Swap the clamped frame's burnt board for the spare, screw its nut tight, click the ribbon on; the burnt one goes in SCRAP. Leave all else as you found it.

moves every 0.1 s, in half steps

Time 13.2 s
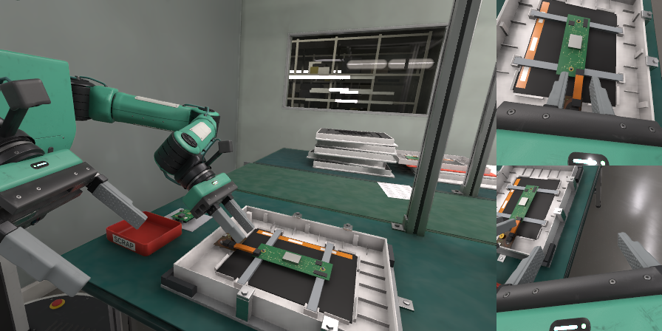C515 R465545311576564496494500400110e372519236 L501565359569564467457500410032e462523470

hold
L498500502500500500496
L502512498
L504524496
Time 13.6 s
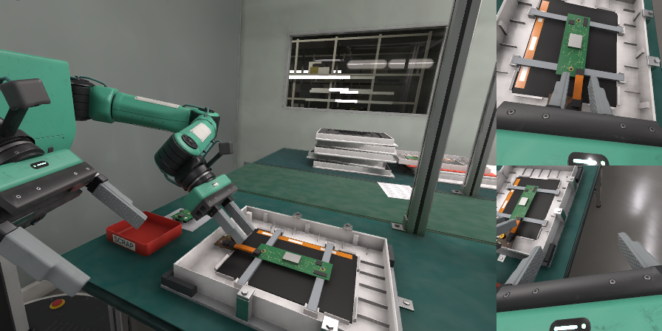C515 R465545311577564496494500400110e372519236 L502567359569564467457500410028e462524470

L502528496
L500524500
L498512502
hold
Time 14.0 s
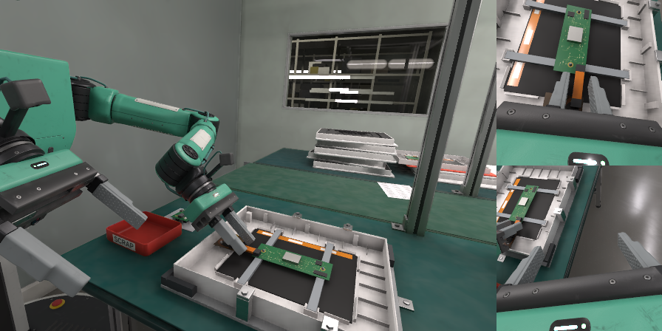C515 R465545311576564496494500400110e372519236 L502571358569564467457500410028e461527469

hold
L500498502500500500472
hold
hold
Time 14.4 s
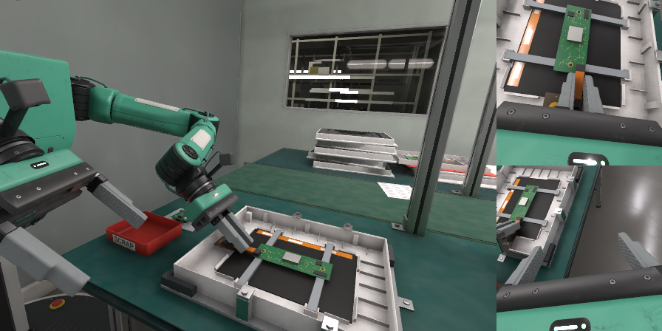C515 R465545311577564496494501400110e372519236 L502571358569564467457500410013e461527469

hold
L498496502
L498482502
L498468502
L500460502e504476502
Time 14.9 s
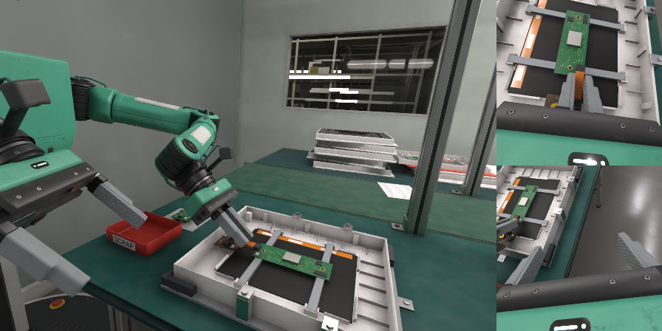C515 R465545311576564496494500400110e372519236 L502568358569564467457500410012e462526469

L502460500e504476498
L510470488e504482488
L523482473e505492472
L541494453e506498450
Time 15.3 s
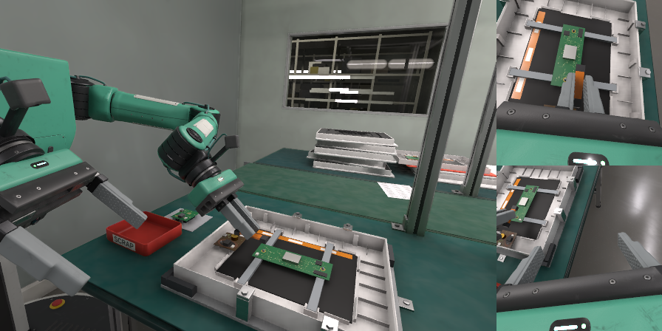C515 R465545311577564496494500400110e372518236 L505562354569564467457500410013e463522466

L554506436e506500428
L558512434
L552516440
L531522465
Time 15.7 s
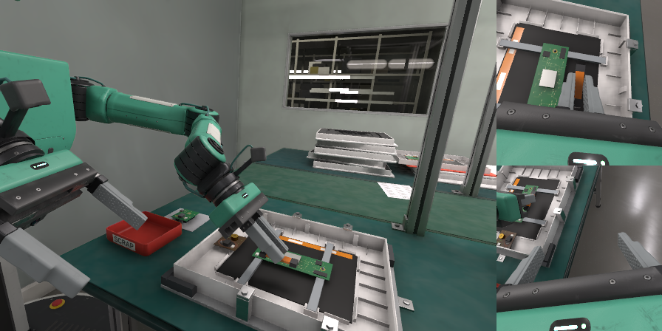C515 R465545311576564496494501400110e372519236 L517565341569565468457500410012e463522451

L512530486
L502522498
hold
hold
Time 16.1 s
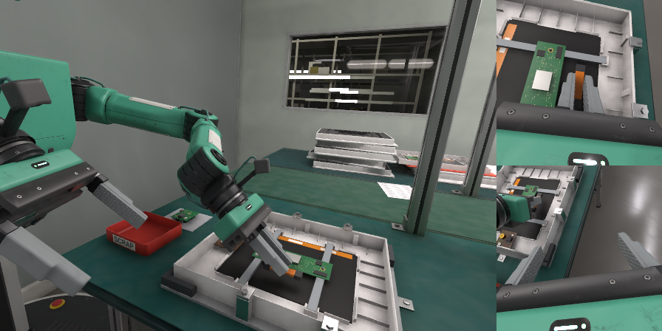C515 R465545311576564496494500400110e372519236 L518569340569564467457500410012e463525449

L498498502
L498500502
L498506502
L498512502
L498516502
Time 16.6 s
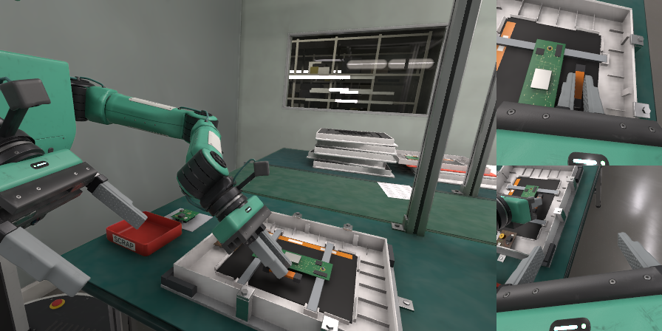C515 R465545311576564496494501400110e372519236 L518570340569564467457500410012e462526449

L498516502
hold
L498500502500500500515
hold
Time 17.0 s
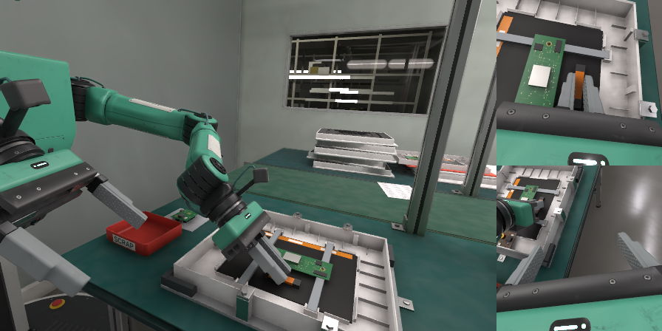C515 R465545311576564496494501400110e372519236 L518573340569564467457500410014e462527449

hold
hold
L500494502
L500468502
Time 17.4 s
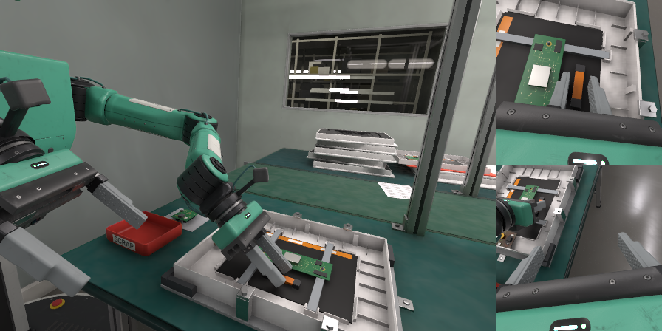C515 R465545311576564496494501400110e372519236 L518573340569564467457500410027e462527449

L500440508500500500540
L497426528500500502540e507458526
L496432556502500506535e506458550
L497454584504500508500e504466570
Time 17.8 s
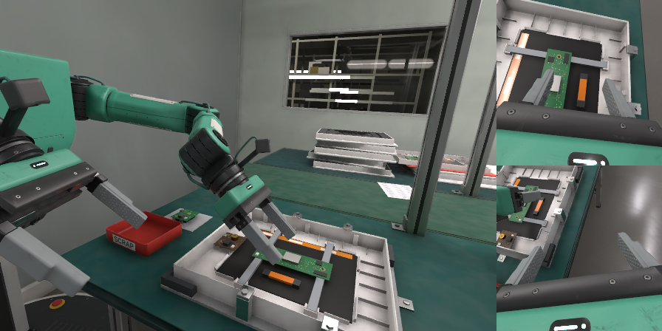C515 R465545311577564496494501400110e372518236 L517560345568566468457500410075e463519455

R500500506498500502460 L497482600504500510500e497482586
R511504524500500510460 L497496610504500510500e491490596
R525510547499500520460 L499496610506500510500e487488590
R538518567499498528460 L499498610506500512500e483486588
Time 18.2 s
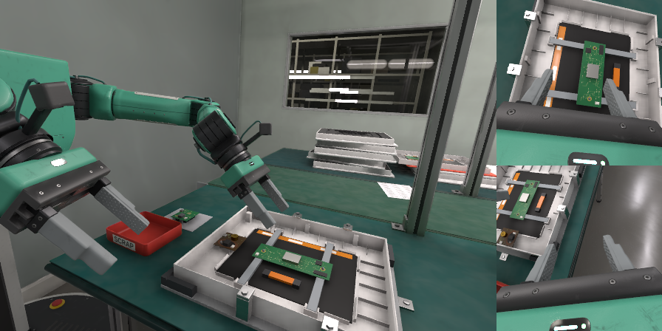C515 R467546314573568496494500400069e380519240 L517557364564571470457500410075e462516474

R546520581501498534460 L497496610506500512500
R547520589501498538479 L495496610506500512500
R547520591501498538500e618494584 L497494610506498512500
R547518589501496538500 L497494610504498512500
